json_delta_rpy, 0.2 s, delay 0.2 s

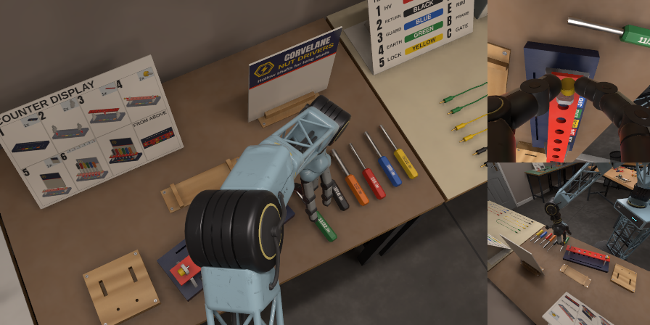R 746 140 936, -15 13 -98, -48 -87 -4, 12, tips 0 -20 175, 30 96 176, 0 16 177, -30 104 173. Base. Camera 207 113 2275, 38 11 -92, 30 -95 1

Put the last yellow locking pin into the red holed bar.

{"arm": {"position": {"x": -4.1, "y": 2.3, "z": -8.7}, "rotation": {"roll": 0.2, "pitch": 0.5, "yaw": 0.0}, "grip": 0.00}}
